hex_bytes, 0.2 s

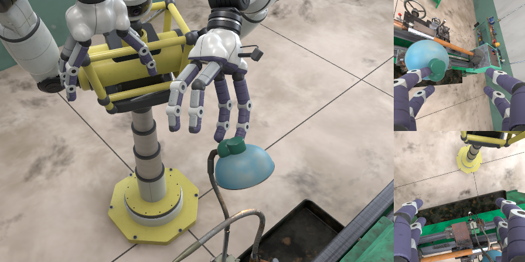R -244 696 874, 0 100 0, 89 0 46, 202, tips 29 -117 235, 29 116 235, -29 116 235, -29 -116 235. L 27 686 657, -16 62 -77, -61 -67 -42, 155, tips 29 87 235, 29 -93 234, -29 -87 234, -29 87 234. Camera 2230, 0 73 69, 100 0 0

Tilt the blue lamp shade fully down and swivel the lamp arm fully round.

8008008008008008000008008008008008008008008008008008008007FB80D7A580080080044B8008BE8008007088408007118008008EF800
